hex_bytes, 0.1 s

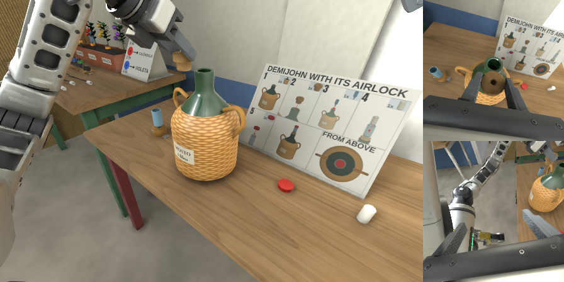R 83 -13 70, -72 61 33, 42 0 91, 110. L -63 79 453, 48 66 58, 77 0 -64, 44. Base. Camera 430, 0 56 83, 100 0 0

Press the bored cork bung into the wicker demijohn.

800800800800800800000873801880800800800B1C800800800
